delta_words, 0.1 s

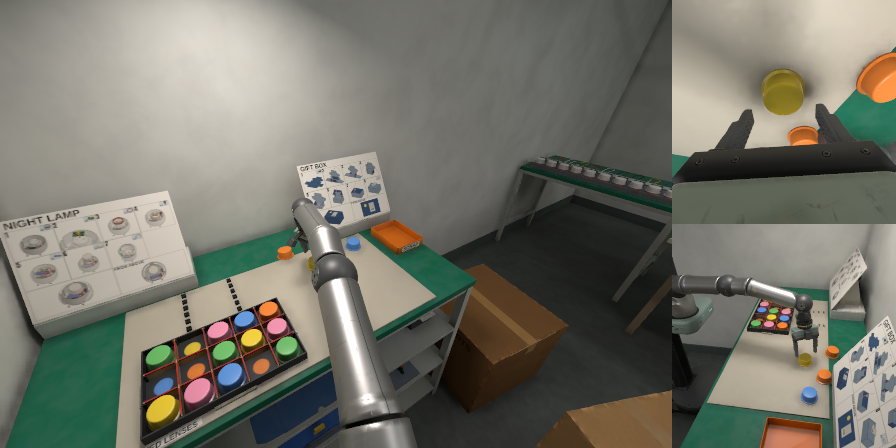R -80 637 839, 12 97 21, -86 0 51, 80. Base. Camera 709, 0 52 86, 100 0 0

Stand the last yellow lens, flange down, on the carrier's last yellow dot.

R down 14 away 1 B500500500
